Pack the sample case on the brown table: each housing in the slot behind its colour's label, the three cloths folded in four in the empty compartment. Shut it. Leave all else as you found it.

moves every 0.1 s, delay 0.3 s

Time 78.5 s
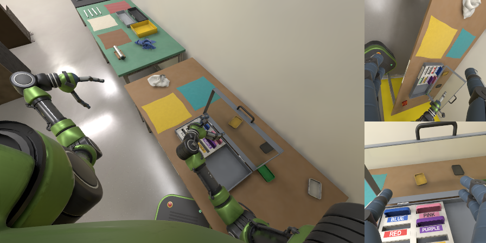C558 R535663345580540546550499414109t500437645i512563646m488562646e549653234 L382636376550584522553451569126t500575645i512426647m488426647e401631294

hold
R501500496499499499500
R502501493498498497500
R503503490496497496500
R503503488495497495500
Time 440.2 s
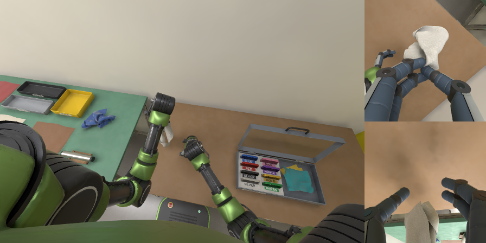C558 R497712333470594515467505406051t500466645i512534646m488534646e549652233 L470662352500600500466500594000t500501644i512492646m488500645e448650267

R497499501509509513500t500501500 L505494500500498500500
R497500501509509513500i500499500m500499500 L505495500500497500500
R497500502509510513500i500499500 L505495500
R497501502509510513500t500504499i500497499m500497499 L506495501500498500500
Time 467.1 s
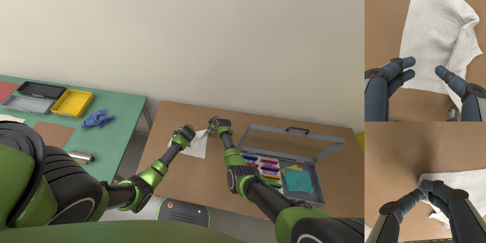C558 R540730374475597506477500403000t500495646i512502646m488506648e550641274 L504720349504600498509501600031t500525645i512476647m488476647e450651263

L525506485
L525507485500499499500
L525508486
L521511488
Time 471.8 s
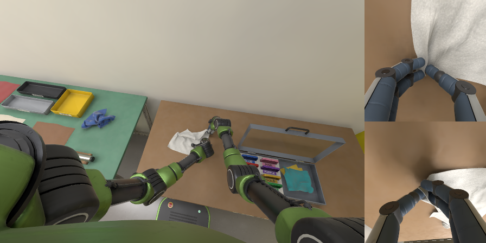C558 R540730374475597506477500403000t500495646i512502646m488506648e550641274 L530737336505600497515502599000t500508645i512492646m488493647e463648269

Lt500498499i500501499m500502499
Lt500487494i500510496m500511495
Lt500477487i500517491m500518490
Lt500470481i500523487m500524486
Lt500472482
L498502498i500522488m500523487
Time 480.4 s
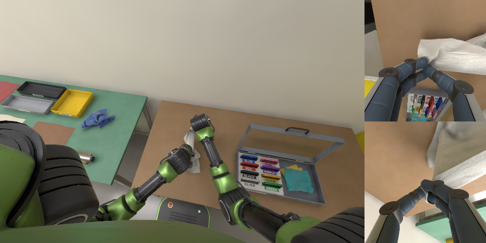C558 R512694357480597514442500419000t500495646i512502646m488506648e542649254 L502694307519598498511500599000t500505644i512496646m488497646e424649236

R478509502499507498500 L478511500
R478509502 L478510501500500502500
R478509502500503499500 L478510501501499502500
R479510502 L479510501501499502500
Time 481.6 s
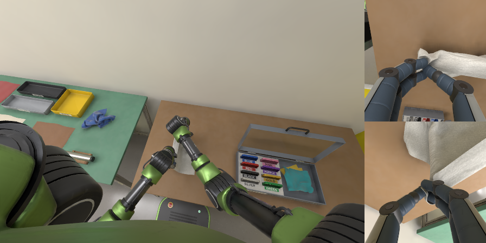C558 R488706360485598515432501427000t500495646i512502646m488506648e529642266 L479706309513599499507500600000t500505644i512496646m488497646e422644221

R480510502 L479511501
R479510501 L479511500500499502500
R480510501 L479511500
R481510501 L480510500501499502500
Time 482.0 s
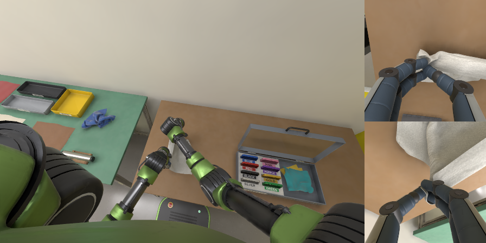C558 R481710361485598515432501427000t500495646i512502646m488506648e525640269 L472710310511599499507500600000t500505644i512496646m488497646e424644218

R483509501 L482509500501499502500
R487507501 L486508500
R491505500 L490506500500500502500
R495502500 L494503499
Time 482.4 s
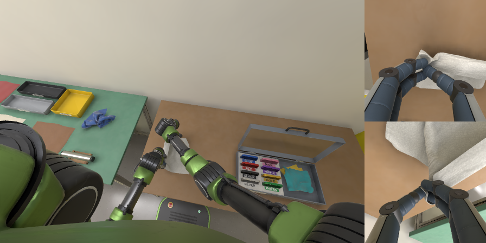C558 R474714361485598515432501427000t500495646i512502646m488506648e520636273 L465714311509600499506500600000t500505644i512496646m488497646e428643214

L498501499
hold
hold
hold
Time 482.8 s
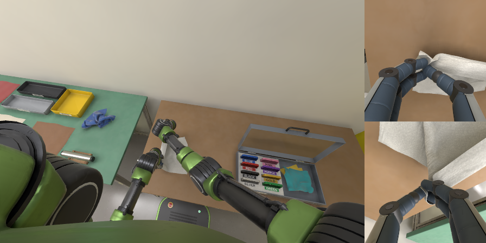C558 R470716362485598514432501427000t500495646i512502646m488506648e516632276 L460716311507600500505500600000t500505644i512496646m488497646e431643213

R499499499500498500500 L500499499500499500500
R497500500500496500500 L500500499
R494500500500493500500 L500500499500498500500
R492501500500490500500 L500501498500498500500
R490501500500489501500 L500501498500498500500
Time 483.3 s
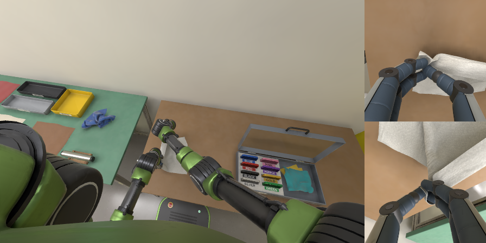C558 R469716362485598514432500427000t500495646i512502646m488506648e516632276 L460716311507600500505500600000t500505644i512496646m488497646e431643213

R490501500500488501500 L499501498500498500500
R490501500500488500500 L499500499500497500500
R490502499500488500500 L499500499500497500500
R490501500500488500500 L500501499500497501500
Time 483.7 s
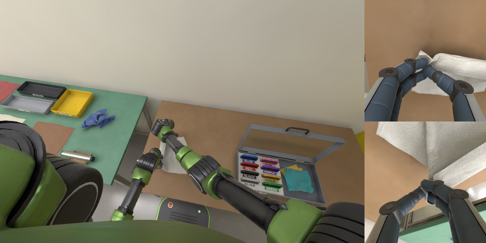C558 R467717362484598512440500420000t500495646i512502646m488506648e515631277 L460717311508600500503500600000t500505644i512496646m488497646e431643213

R490501500500489501500 L500501499
R490501500500489501500 L500501499500498500500
R490501500500489501500 L499501498500497500500
R491501500501489500500 L499501498500497500500
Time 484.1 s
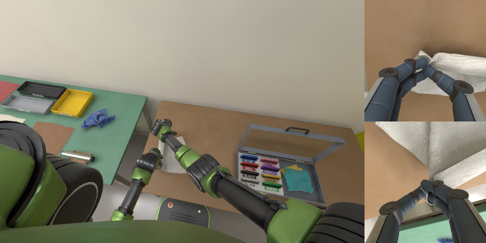C558 R462717362482598509455500411000t500495646i512501646m488506648e514630279 L459717311507600500499500600000t500505644i512496646m488497646e431643213

R492500500501490500500
R493501499500492500500 L500500499500498500500
R495500499500494500500
R498500499500496500500
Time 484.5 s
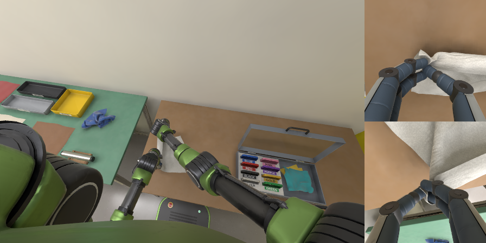C558 R458718362480598507467500406000t500495646i512501646m488506648e512628280 L459718311507600500496500600000t500505644i512496646m488497646e431643213

hold
hold
hold
hold
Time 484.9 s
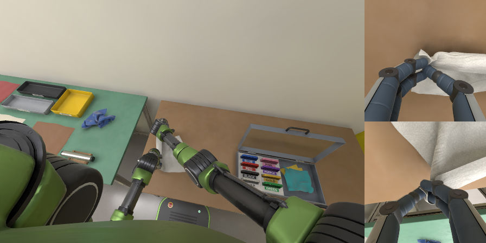C558 R457719362480598505474500404000t500495646i512501646m488506648e512627281 L459718311507600500495500600000t500505644i512496646m488497646e431643213

hold
R502498499
hold
L502499498
hold
R501499499
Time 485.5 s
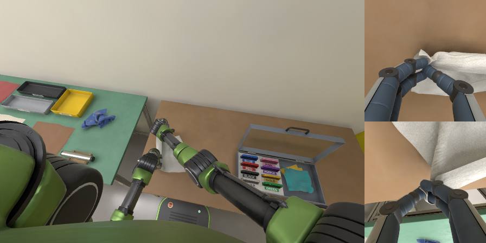C558 R457718362480598505474500403000t500495646i512501646m488506648e512627281 L459718311507600500495500600000t500505644i512496646m488497646e431643213

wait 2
R502497499 L502498500
R503495499500498500500 L504496500
R506493500500497500500 L508493501500499500500
R508491500500497500500 L510491501
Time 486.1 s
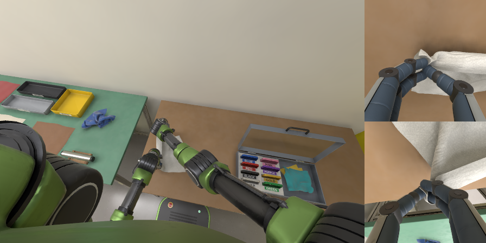C558 R457718363480598505474500403000t500495646i512501646m488506648e512627281 L459718311507600500495500600000t500505644i512496646m488497646e430643213

R510491500500496500500 L512490502
R510492499500496500500 L513491501500499500500
R511495499501495500500 L515493501
R512497499501496500500 L515495501500499499500
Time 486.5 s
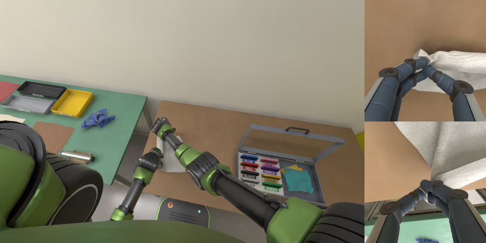C558 R459716363480598504477500403000t500495646i512501646m488506648e515631278 L461715312507600500494500600000t500505644i512496646m488497646e429643215

R513500499500496500500 L516498502501499499500
R512500499500496500500 L516500501
R513502499500496499500 L516502500500499500500
R513502499500496499500 L516502500500499500500
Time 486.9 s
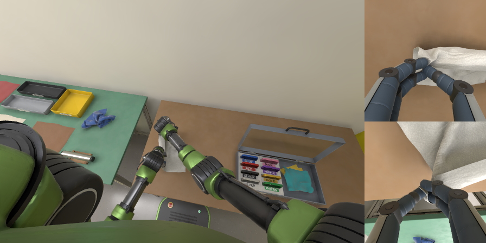C558 R462714363480598504482500402000t500495646i512501646m488506648e519634276 L466713313508600500493500600000t500505644i512496646m488497646e426644218

R513503499500496499500 L516503500
R512503499500496500500 L516503499500499499500
R513503499500496500500 L515504499
R513503499500496500500 L515504499500499499500
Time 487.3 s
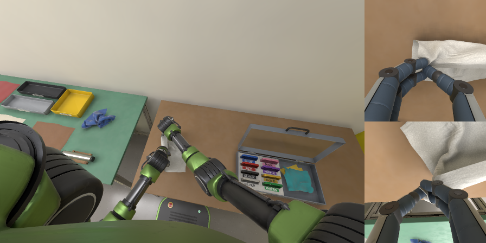C558 R466715363481598503486500401000t500495646i512501646m488506648e521635275 L471714313508600501492500600000t500505644i512496646m488497646e425645222

R512504499500496500500 L515505500500499500500
R511505499500496500500 L515506500500498500500
R511506499500497500500 L515506500
R511507500500497499500 L514507500
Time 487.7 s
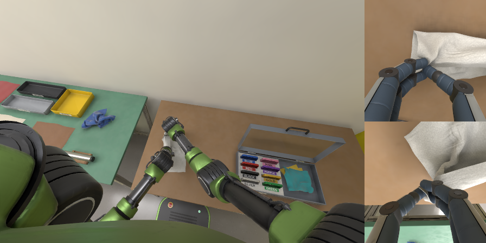C558 R471717363481598502492500400000t500495646i512501646m488506648e524637274 L477716314509600501491500600000t500505644i512496646m488497646e424647226

R511507500500496499500 L513508499
R511507500500496500500 L512509499500499499500
R510507499500496500500 L512509499
R510508500501497500500 L512509500
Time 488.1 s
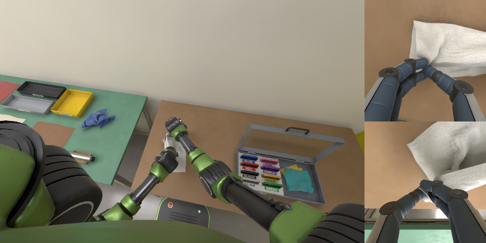C558 R474719363481598501496500400000t500495646i512501646m488506648e526637274 L481718314509600501489500599000t500505644i512496646m488497646e425648230

R509507500501497500500 L511510500
R508507500500497500500 L510509500500499500500
R506506499 L508507499
R505504499500498500500 L506505499
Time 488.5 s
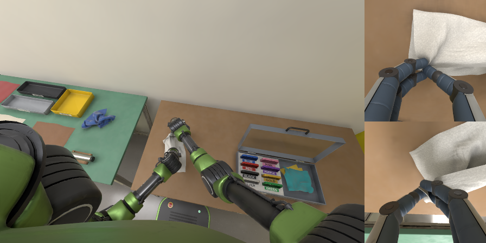C558 R478722363482598500500500400000t500495646i512500646m488506648e527638274 L485721314510600501489500599000t500505644i512496646m488497646e426648233

hold
R502500499
hold
hold
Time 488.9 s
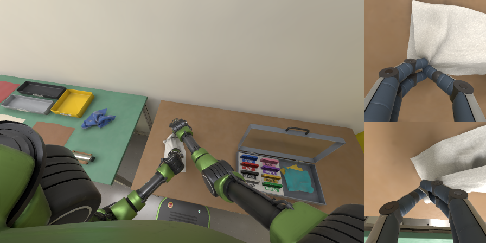C558 R480724363482598499504500400000t500495646i512500646m488506648e528638275 L488724314510600501488500599000t500505644i512496646m488497646e427649235

R502500500 L502500499
R504500500 L504501500
R507501501 L507502500
R509502501 L509503501
R510503501 L510503501
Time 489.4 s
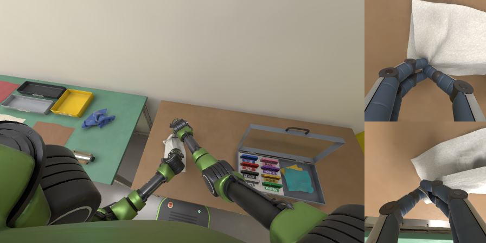C558 R480725364482598499504500400000t500495646i512500646m488506648e528638275 L488725314510599501488500599000t500505644i512496646m488497646e427649236

R509504501 L510503501
R509504502 L509504501
R509505502 L509505501
R509505502 L509505501
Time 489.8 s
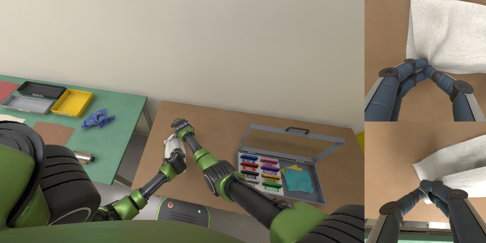C558 R483726364482598499504500400000t500495646i512500646m488506648e529638275 L491726315510599501488500599000t500505644i512496646m488497646e429650238

R508505502 L509506500
R508506501 L508507500
R507507501 L507508500
R504508500 L504508500
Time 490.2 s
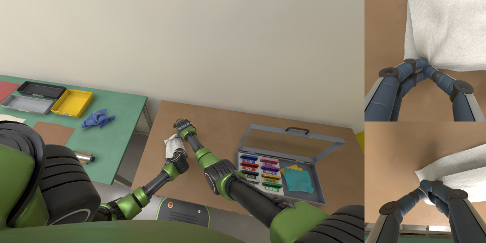C558 R486728365482598499504500400000t500495646i512500646m488506648e530637277 L495728316510600501488500599000t500505644i512496646m488497646e431650241

R501509500 L501509500
R499509499 L498509499
R497508499 L497509498
R496508498 L496508498
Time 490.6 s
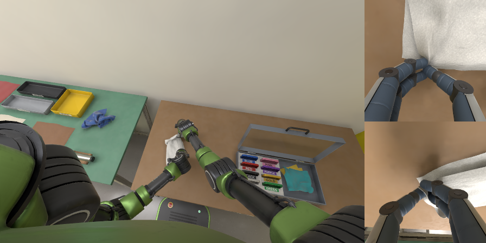C558 R488731366482598499504500400000t500495646i512500646m488506648e530636279 L496731316510600501488500599000t500505644i512496646m488497646e432651242

R495506498 L495507498
R496504499 L496505498
R497503498 L497504498
hold
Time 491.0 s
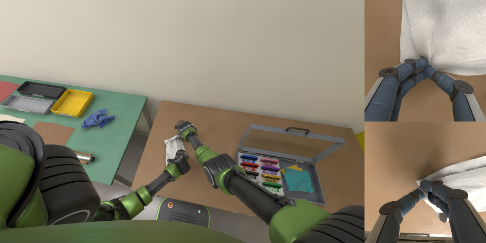C558 R487734366482598499504500400000t500495646i512500646m488506648e528633282 L495734316510600501488500599000t500505644i512496646m488497646e432651242

hold
hold
R500499499
Re501504498 L500498499
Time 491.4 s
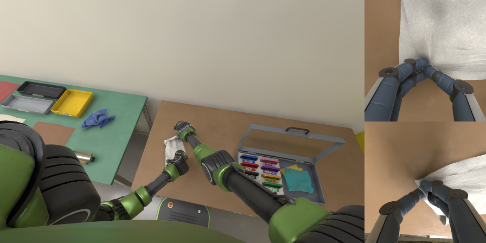C558 R486735366482598499504500400000t500495646i512500646m488506648e527632283 L494735316510599501488500599000t500505644i512496646m488497646e432651242

R500498499e503514493 Le498507498
Re506524487 Le497513497
Re507529486 Le496517497
Re506530487 Le496519497
R501499499e505527489 L501499499e497518497
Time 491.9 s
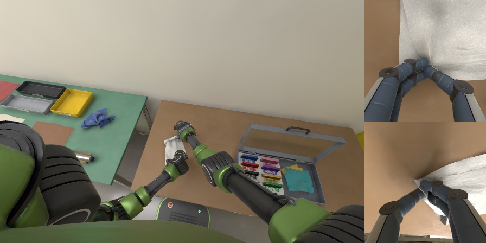C558 R486733366482598499504500400000t500495646i512500646m488506648e528634281 L494733316510599501488500599000t500505644i512496646m488497646e432651241

Re504521492 L501500499e498515498
R501500499 Le498511499
hold
hold
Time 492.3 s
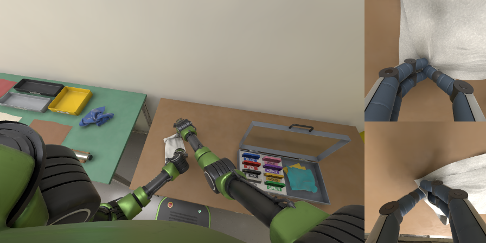C558 R486727366482598499504500400000t500495646i512500646m488506648e529636277 L494727316510599501488500599000t500505644i512496646m488497646e430650240

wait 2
Rt500529481i500482489m500474485 Lt500476485i500519490m500520488
Rt500516489i500493494m500486491 Lt500487492i500509495m500509494
Rt500497497i500508500m500502497 Lt500504499i500495499m500494498
Rt500487499i500516501m500510498 Lt500513501i500488501m500486500
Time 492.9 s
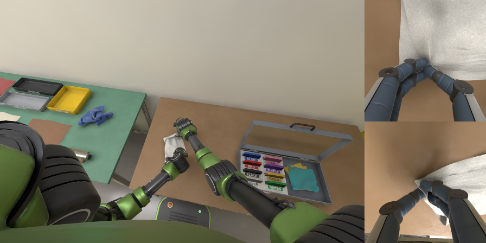C558 R486725366482598499504500400000t500495646i512500646m488506648e530638275 L494725316510599501488500599000t500505644i512496646m488497646e430650240

R500499499t500485501i500516502m500511500 Lt500515502i500487502m500485501
Ri500513502
Rt500496501i500505501m500504501 Lt500504501i500496501m500496501
Ri500501500 Li500499500
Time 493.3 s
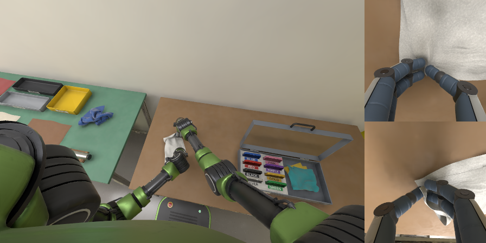C558 R486725366482598499504500400005t500489644i512510646m488511646e530638276 L494725316510599501488500599006t500512644i512489646m488489646e430650240

R500499500i500499500 L500500498t500499500m500501500
R499500502 L501501495
R498500506501500500500 L501501492500500499500
R497501510502501500500 L502501488499500499500
R495501512503501500500 L502501485498500498500
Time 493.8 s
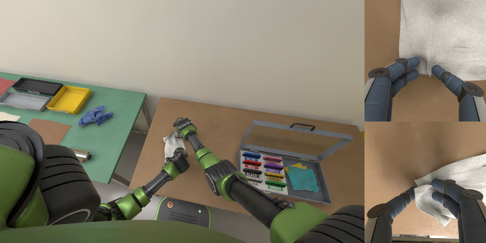C558 R486725366482598499504500400019t500481646i512518647m488518647e530638276 L494725316510599501488500599019t500519646i512483647m488482647e430650240

R494500513503501500500 L503501483
R494499514503500500500 L503500482498500498500
R494498514503500500500 L503499482
R495497513503500501500 L503498483499500498500
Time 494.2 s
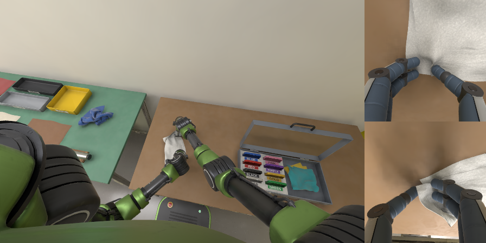C558 R485726369482598501503502400019t500482646i512517647m488518647e528635279 L495726313511599500488501599019t500519645i512483647m488483647e428650239

R496495512 L503495485499500498500
R498491510502501501500 L502493486
R500487507 L502488489
R501485504 L502485493499501500500
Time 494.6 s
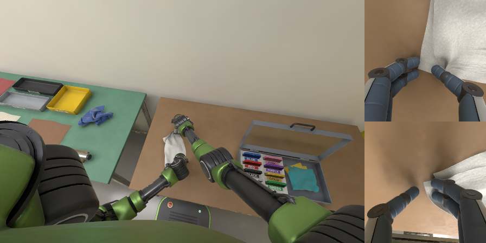C558 R482725375481598505503506400019t500482646i512517647m488518647e525629287 L496725306514599498488503599019t500519645i512483647m488483647e424649237

R501483502 L502483495
R501482500 L501483497
R502481499 L500482497500500500500
R503482498 L498483498
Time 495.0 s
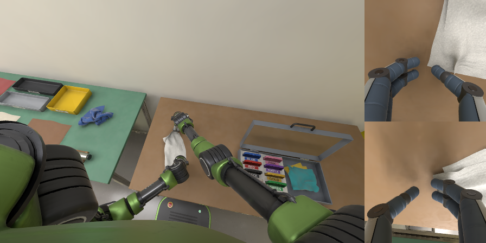C558 R482721378481598506502507400019t500482646i512517647m488518647e525629286 L496721303514599497488505599019t500519645i512483647m488483647e422648237

R505482498 L496483498
R506484496 L495483499
R508484496 L494483500
R508485495 L493484500
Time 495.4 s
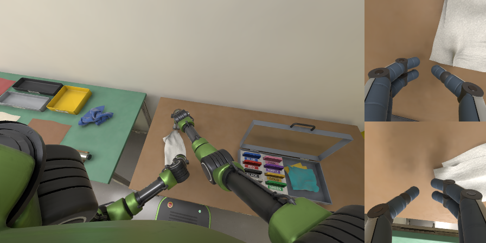C558 R482716378481598507502507400019t500482646i512517647m488518647e527632283 L496716302514599497489505599019t500519645i512483647m488483647e421648236

R509485496 L492486500
R508488495 L493489500
R506490496 L495491501
R504493497 L497493501
